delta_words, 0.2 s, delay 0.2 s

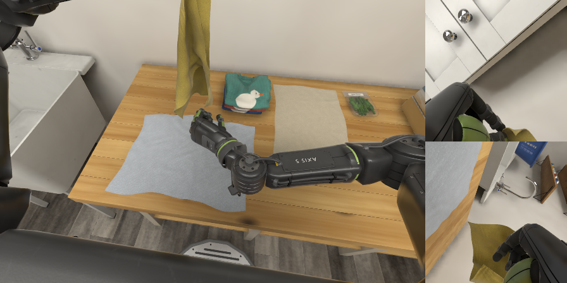R -8 424 366, 12 23 97, -99 0 13, 21, tips 15 22 125, 15 72 126, 6 43 74, -10 40 66, -21 39 60. L -39 113 421, -9 75 66, 12 66 -74, 0, tips 14 -37 125, 18 -50 125, 7 -45 64, -10 -43 57, -22 -42 51. Base. Head 8 56. Camera 1426, 0 83 56, 100 0 0

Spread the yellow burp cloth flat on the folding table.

R left 4 up 2 away 23 tipaway 1 ccw 4 open 1t500500500i500500500m500500500r500500500l500500500 L right 0t501487496i501511496m500500499r500500500l501501500 B500500500 E499500
